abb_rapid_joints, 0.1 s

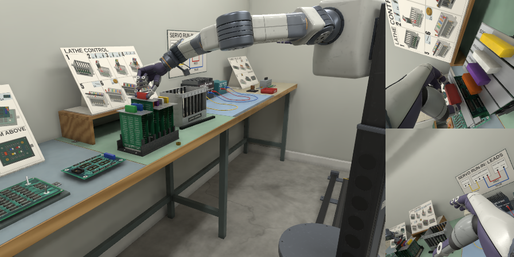R joints 125 89 -132 123 -164 -21 -43, 470 -204 1233, 2 97 -23, 95 5 31, 96, tips 15 -12 123, 21 106 124, 4 106 125, -13 107 122, -28 104 102. L joints 49 86 -59 97 32 -69 31, 481 670 1030, -22 62 -75, -94 -34 0, 26, tips 15 -19 124, 14 -75 125, 6 -44 66, -10 -40 58, -21 -40 53. Torso joints 765. Base. Camera -468 1159 1216, 76 -58 -29, -61 -79 -1
T_ROB_R: MoveAbsJ [125.1,88.5,-132.3,122.8,-164.4,-21.1,-42.8], vmax, fine, tool0;
T_ROB_R: g_MoveTo 96.0;
T_ROB_R: Set_thumb [14.9,-12.1,123.1];
T_ROB_R: Set_index [21.1,105.7,124.2];
T_ROB_R: Set_middle [3.9,106.3,125.3];
T_ROB_R: Set_ring [-12.6,106.7,121.6];
T_ROB_R: Set_little [-28.1,104.4,102.2];
T_ROB_L: MoveAbsJ [48.6,85.6,-59.1,96.5,32.0,-69.2,31.3], vmax, fine, tool0;
T_ROB_L: g_MoveTo 25.7;
T_ROB_L: Set_thumb [15.0,-18.6,124.4];
T_ROB_L: Set_index [13.7,-74.6,125.1];
T_ROB_L: Set_middle [6.2,-43.8,65.9];
T_ROB_L: Set_ring [-9.5,-40.4,58.5];
T_ROB_L: Set_little [-21.3,-40.4,53.1];
Set_torso [765.4];
Set_base [0.0,0.0,0.0];

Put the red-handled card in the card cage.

T_ROB_R: Set_thumb [14.9,-12.0,123.1];
T_ROB_L: MoveAbsJ [52.5,86.9,-55.0,98.1,35.8,-74.0,25.0], vmax, fine, tool0;
T_ROB_L: g_MoveTo 10.1;
T_ROB_L: Set_thumb [17.9,-54.5,112.4];
T_ROB_L: Set_index [19.6,-39.1,112.6];
T_ROB_L: Set_middle [6.2,-44.3,63.4];
T_ROB_L: Set_ring [-10.1,-41.3,56.7];
T_ROB_L: Set_little [-21.1,-40.8,52.3];
